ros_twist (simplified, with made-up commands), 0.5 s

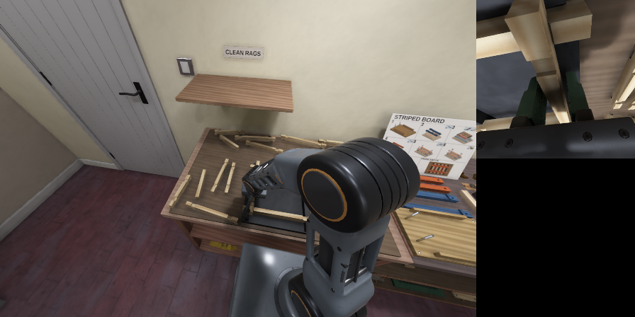R 374 185 887, 26 0 -97, -1 100 0, 28. Base. Camera 17 182 1506, 66 13 -74, 20 -98 0

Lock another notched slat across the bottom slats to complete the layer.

twist: {linear: {x: 0.068, y: -0.041, z: 0.109}, angular: {x: 0.09, y: -0.18, z: -0.38}}
gripper: {position: 0.028}
cmd_vel: {linear: {x: 0.000, y: 0.000}, angular: {z: 0.000}}
